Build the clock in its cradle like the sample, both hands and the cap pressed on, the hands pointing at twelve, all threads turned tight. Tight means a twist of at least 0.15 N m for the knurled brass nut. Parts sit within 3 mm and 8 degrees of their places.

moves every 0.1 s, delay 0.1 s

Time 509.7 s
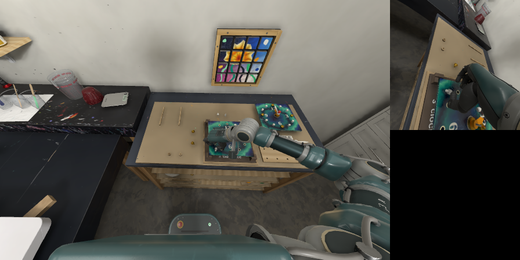C554 R522648331504600505407502537015t517526606i517568608m506544575r490540567l479539560e608587273 E500554

R504498495497493502500
hold
hold
hold
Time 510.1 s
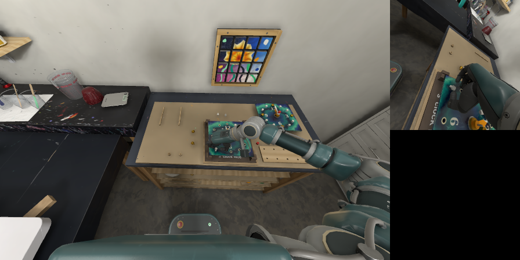C554 R525647329500600500403500525015t517526606i517568608m506544575r490540567l479539560e609585272 E500554

hold
R497504502500497500500t500501500i500499500
R496509505500494500500t500503499i500497499m500500498r500500498l500500499
R496513506500493499500t500501500i500499500m500500499r500500499
R497513504500495499500t501503499i501497499m500500499r500500499
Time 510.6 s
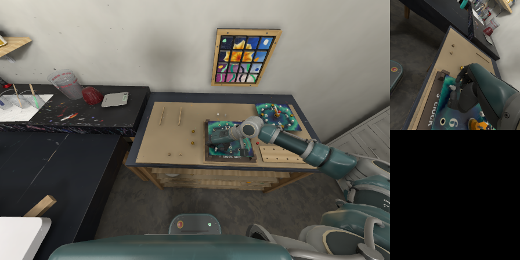C554 R524649330500600500402500521013t517527606i517567607m506544574r490540566l479539560e608587273 E500554

R497511502500497500500t500499500i500499500m500500501r500500501
R499509500t500502499i500497499m500500499r500500499
Rt500499501i499501502m500500501r500500501l500500501
R500505499
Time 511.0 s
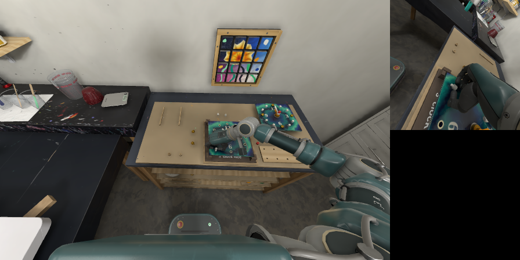C554 R523653331500600500401500516010t517528605i518564606m506543573r490540566l478539559e606589275 E500554

Ri499502502
Rt500499502i499503502
Rt500498502i499503503
hold
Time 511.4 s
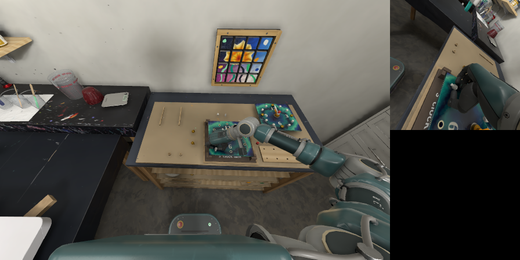C554 R523653332500600500401500516010t517529605i518564606m506543574r490540566l478539560e606589275 E500554

Rt500498502i499504503
Rt500497503
R500505499i499505504
R500502499
R500500499
R500500498i499505503
R501500496
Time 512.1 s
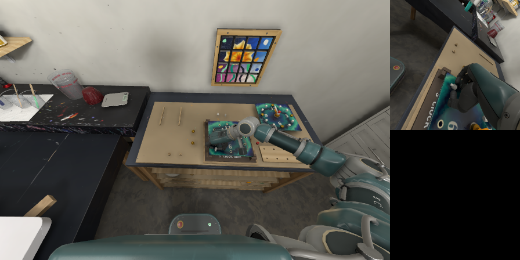C554 R523653331500600500401500516012t517528607i518566608m506543574r490540566l478539560e606589275 E500554

Rt501498501i499504502
R500502497
Rt500500499i499502501
Rt500500499
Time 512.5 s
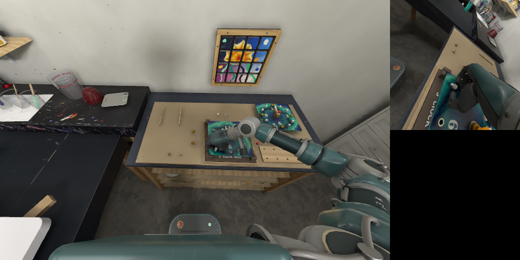C554 R524652331500600500401500516014t518526608i517568609m506543574r490540566l478539560e606589274 E500554

Rt500501499
Ri500501501
hold
Ri500500501
hold
Ri499500500
Rt500502500i500497500
R500501498t500504500i501494500
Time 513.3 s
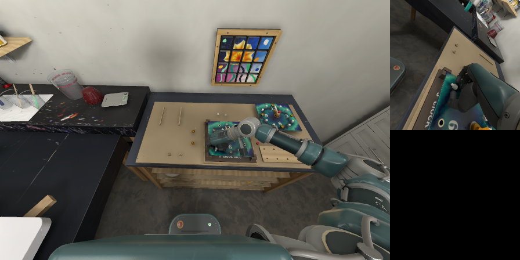C554 R524653331500600500401500516012t518528607i517567608m506543574r490540566l478539560e606589274 E500554

R500500497t500504500
R500500497i501495500
Rt500502500i501495500
Rt500502500i501495500
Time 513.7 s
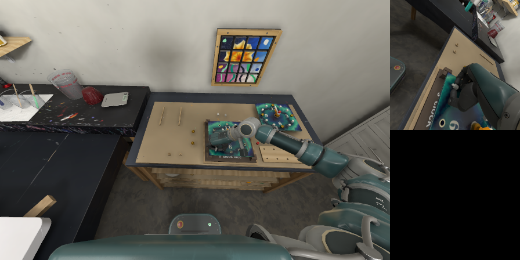C554 R524653330500600500401500516004t518532607i519560608m506543574r490540566l478539560e606588274 E500554

Rt500503500i500495500
Rt500500499i500499499
Rt500503498i500497498m500500498r500500498l501500498
Rt501506496i501495496m500500497r500500497
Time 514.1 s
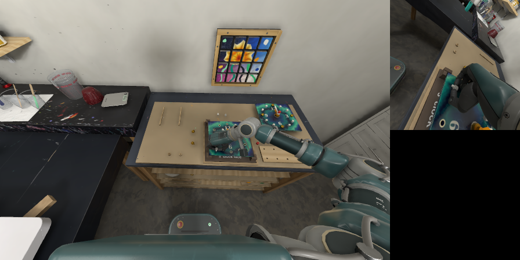C554 R524653330500600500401500516003t517532607i519557608m506543574r490540566l478539560e606588274 E500554

Ri501494497m500500497r500500497l501500497
Rt501507497i501493497m500500497r500500497
Rm500500497r500500497l501500497
Rm500500497r500500497
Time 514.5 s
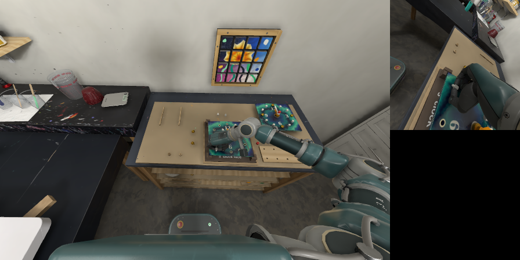C554 R524653330500600500401500516001t518534606i519557607m507544570r490540562l479539556e606589274 E500554

Rm500500497r500500497l500500498
Rm500500497r500500497l500500498
R499498499
R499496499m500500497r500501498l500501498
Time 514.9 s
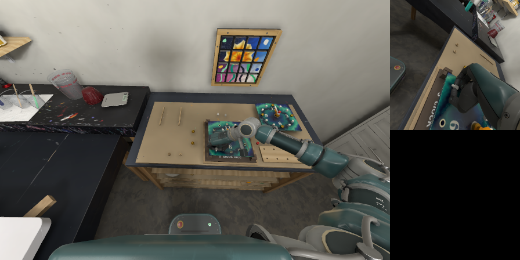C554 R524653330500600500401500516001t518534606i519557607m507544566r491540559l479539553e606588274 E500554

R499494499
R499492499
R499489499m500501499r499501499l500501499
R499486498
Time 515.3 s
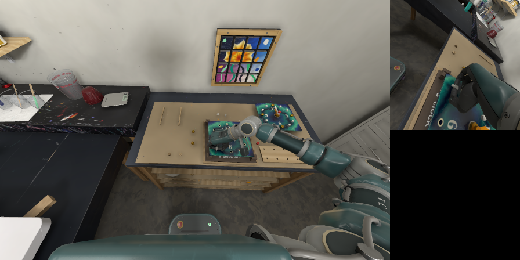C554 R524649330500600500401500516001t518534606i519557607m507544564r490541557l479541552e607587274 E500554

R499482498
R499477499t500506497r500501499l500501499
R499470500
R499466499
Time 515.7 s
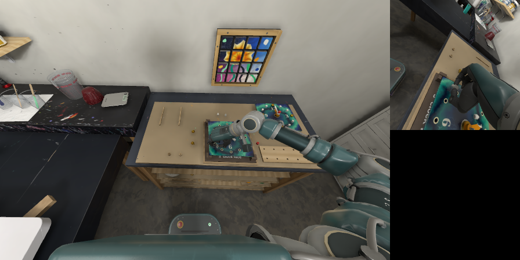C554 R524640330500600500401500516001t517534606i519557607m507545563r490542556l478542551e608584274 E500554

R498465498
R498468499e503486503
R499475499
R499483499
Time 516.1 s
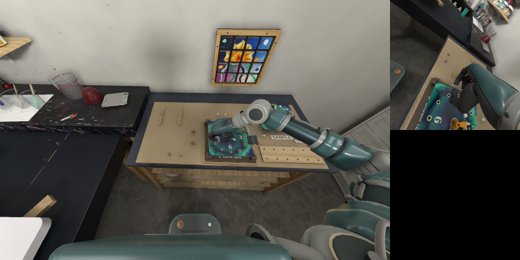C554 R524628330500600500401500516001t517534606i519557607m507545563r490542556l478542551e610579275 E500554

R499491498
R499496499
hold
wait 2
B500498500
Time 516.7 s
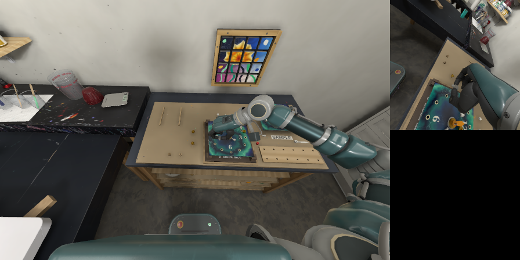C554 R524626330500600500401500516001t517534606i519557607m507545563r490542556l478542551e610579275 E500554

B501492499
B502482498
B504472497
B505463497
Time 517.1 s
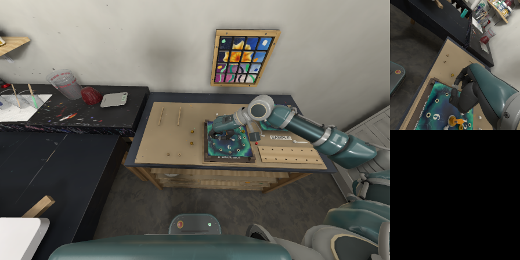C554 R524625330500600500401500516001t517534606i519557607m507545563r490542556l478542551e611579275 E500554

B505457497
B505453496
B506451496
B506451495
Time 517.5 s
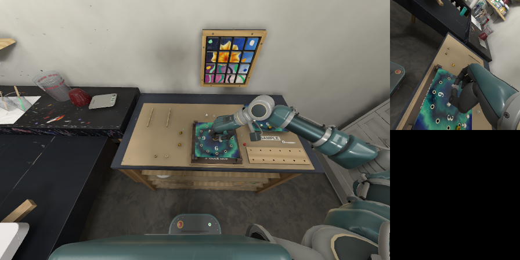C554 R524626330500600500401500516001t517534606i519557607m507545563r490542556l478542551e610579275 E500554

B506453496
B505458496
B505464497
B504471498
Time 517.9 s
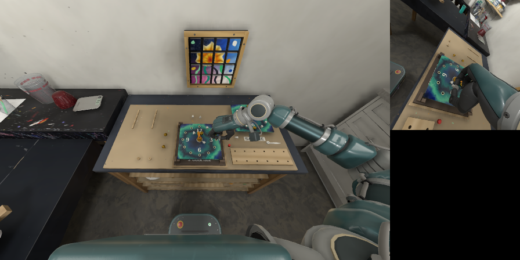C554 R523626330500600500401500516001t517534606i519557607m507545563r490542556l478542551e609579275 E500554

B502480498
B501490499
hold
hold
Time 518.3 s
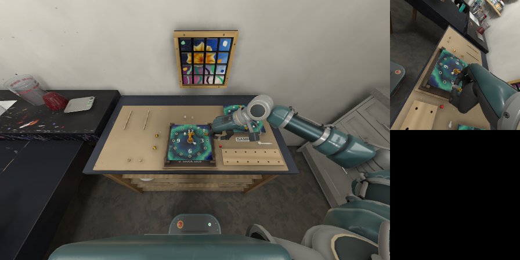C554 R523626330500600500401500516001t517534606i519557607m507545563r490542556l478542551e608579275 E500554

hold
hold
hold
Ri502492496r500501500
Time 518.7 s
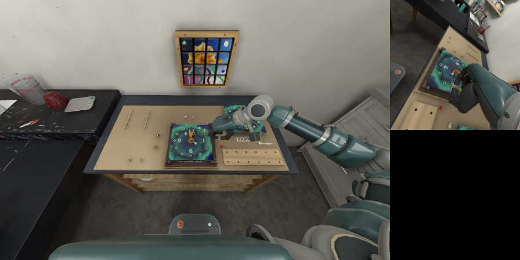C554 R524626330500600500401500516001t517534606i519557607m507545563r490542556l478542551e610579275 E500554

hold
hold
R503502498504502499500
R508505497507504497500
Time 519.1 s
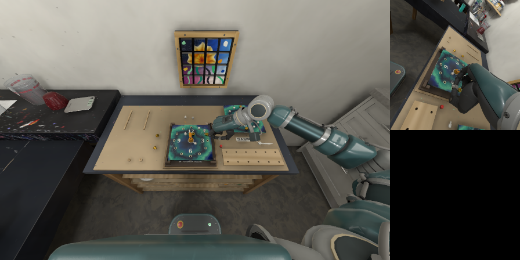C554 R524626330500600500401500516001t517534606i520556608m507545563r490543556l478542551e610579275 E500554

R512509496510506496500
R514510496513507495500
R515512495514508494500
R516512496515509494500
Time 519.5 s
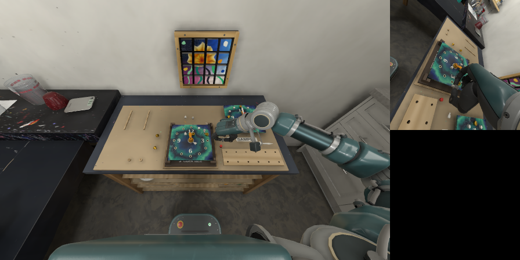C554 R530629329507599516403503525001t517534606i520556608m507545563r490543556l478542551e615576266 E500554

R516513496516509494500
R517513496516509494500
R517513495516508494500
R517513496516508494500
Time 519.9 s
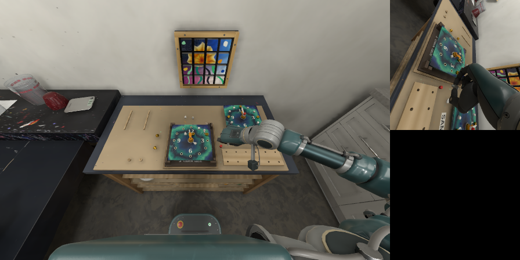C554 R536634329517593533407504537001t517534606i520556608m507545563r490543556l478542551e617575259 E500554

R517513496516509494500
R516513497516509493500
R513511496516507492500t502506498
R508510495517504492500
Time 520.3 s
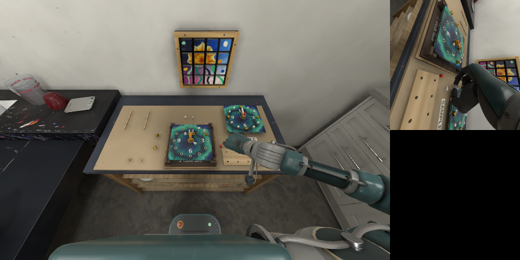C554 R545640328531580551413502550001t517534606i520556608m507545563r490543556l478542551e619577251 E500554

R504508493517501491500
R500506491517499491500
R498505491517498490500
R498505491517498490500
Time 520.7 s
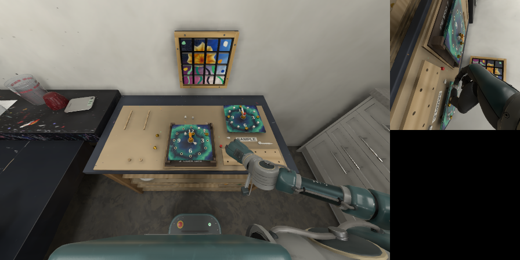C554 R547642326539565565414500552002t518534607i520556607m507545563r490543556l478542551e618581248 E500554

R499505491517499490500
R499505491517499490500
R499506492517499490500
R499506492517498490500
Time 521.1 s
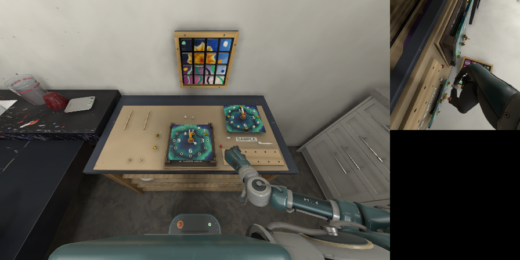C554 R547644323545542579413499550002t518534607i520556607m507545563r490543556l478542551e616588244 E500554

R499506492516498490500
R499506492516499490500e493514497
R499506493515499491500
R499506494514499492500
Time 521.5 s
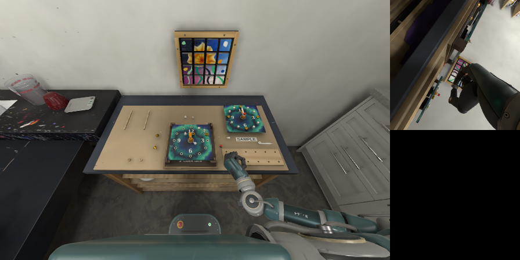C554 R547646320547514587412500548002t518534607i520556607m507545563r490543556l478542551e612596242 E500554

R499509495511499493500
R499512496508499495500
R499514497
R499513499501500499500
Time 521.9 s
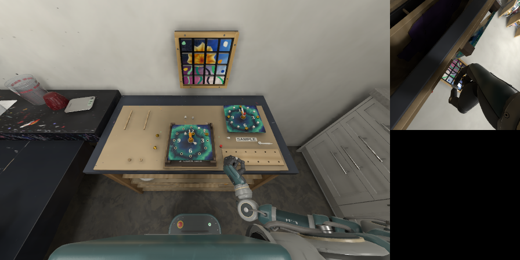C554 R547649319546498589411501547002t518534607i520556607m507545563r490543556l478542551e610600241 E500554

R499508500
hold
R499500499
hold
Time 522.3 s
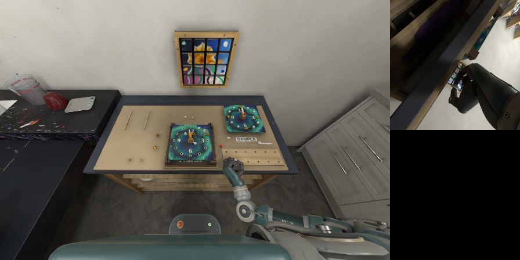C554 R547652318546497589411501546002t518534607i520556607m507545563r490543556l478542551e608603240 E500554

hold
R499500500
R499502500
R499504500
R499505499
R500505499
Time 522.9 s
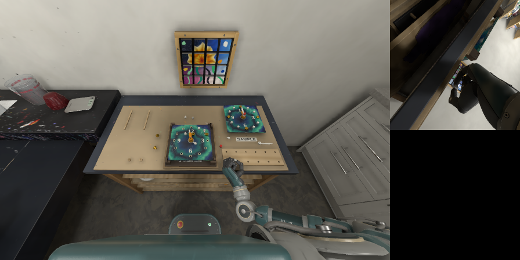C554 R547653319546497589411501546002t518534607i520556607m507545563r490543556l478542551e608603240 E500554

R500504499
R499503500
R499503500
R499502500
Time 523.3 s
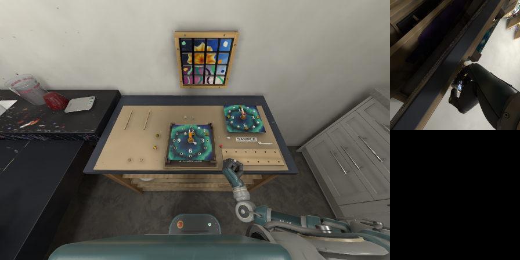C554 R547655318546497589411501546002t518534607i520556607m507545563r490543556l478542551e608604240 E500554

R499502499
R499502499
hold
R499501499
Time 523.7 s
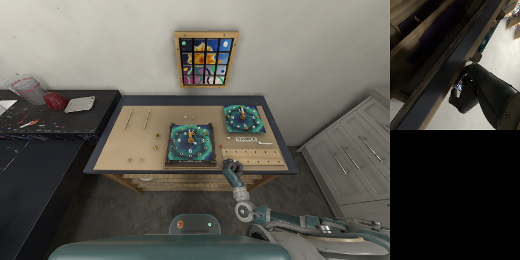C554 R547656318546497589411501546002t518534607i520556607m507545563r490543556l478542551e607605240 E500554

R499501500
R499502500
R499499499
R499499499
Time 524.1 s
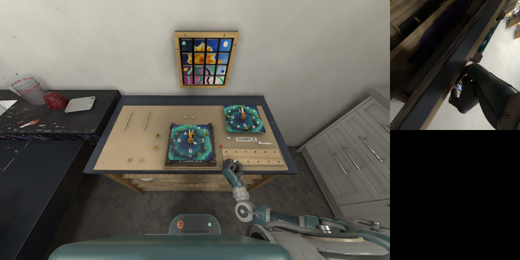C554 R547656318546497589411501546002t518534607i520556607m507545563r490543556l478542551e607605240 E500554

hold
Rt502507496i500493496
hold
hold
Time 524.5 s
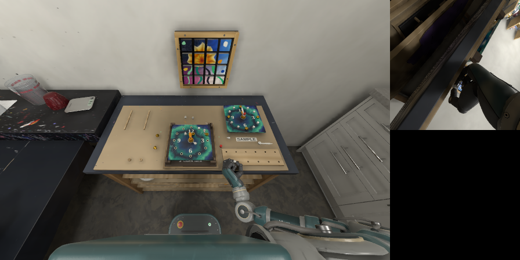C554 R547656318546497589411501546002t519534606i519556607m507545563r490543556l478542551e607605240 E500554

Rt501505498i501495498
Rt500502499i500498499
Rt499500500i500501500
Rt500499500
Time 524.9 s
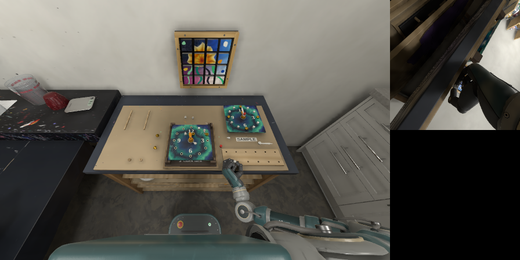C554 R547656318546497589411501546003t519533607i518558608m507545563r490543556l478542551e607605240 E500554

Rt500497500i500501499
Rt500497500i500501499
Rt499495500i499506499m500500501r500500501l500500501
Rt499493501i499509500m500499505r500500503l500498504
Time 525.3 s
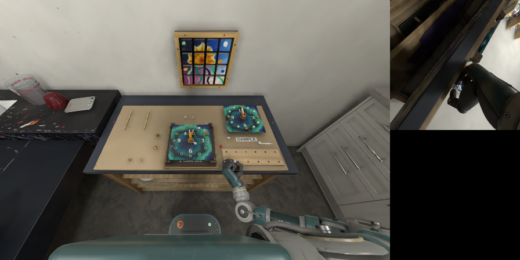C554 R547656318546497589411501546008t519529607i518560607m507545563r490543556l478542551e607605240 E500554

Rt499496500m500500506r500499504l500499503
Rm500500506r500498506l500499504
Rt499501499m500500506r500498505l500500503
Rr500500503l500500503
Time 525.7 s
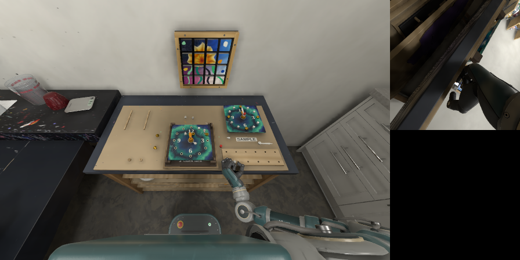C554 R547656318546497589411501546015t518525607i517567607m507544571r490541563l478540556e607605240 E500554

Rr500500502l501498503
Rm500500501r500499503l501499503
Rr500500502l501499502
Rr500500501
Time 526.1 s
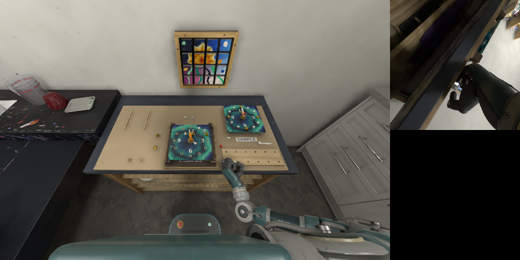C554 R547656318546497589411501546015t517526606i517568607m507544574r490540566l479539559e607605240 E500554

hold
R499499500
R499498500
R499495500
R499493499
R499490499
